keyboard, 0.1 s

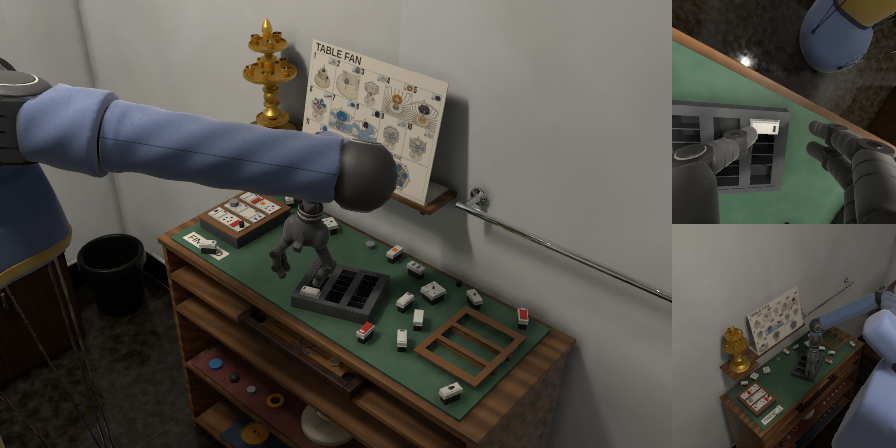R -99 1134 1452, -16 99 6, -93 -17 32, 65, tips 0 -46 177, 15 41 178, -15 41 178. Base. Camera 1238, -1 56 83, 100 1 0

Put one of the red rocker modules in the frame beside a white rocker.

> d17 r1 s15 q8 l2 x1
